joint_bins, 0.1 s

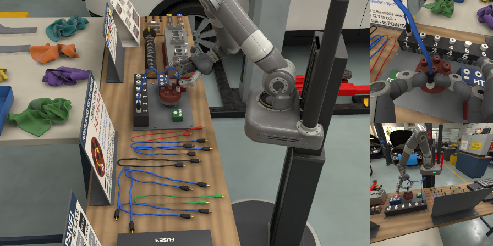R joints 3 41 -56 136 67 103 -98, 477 -189 129, 73 38 -57, 45 -89 -1, 9, tips 0 -19 159, 30 94 176, 0 14 160, -30 95 176. Torso joints 812. Base. Camera 198 1501 1171, 11 -79 -60, -99 -17 3

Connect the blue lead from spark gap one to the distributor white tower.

129 130 130 127 129 128 127 0 128 128 128 128 128 128 128 128 128 128 128 128 128 128 128 128
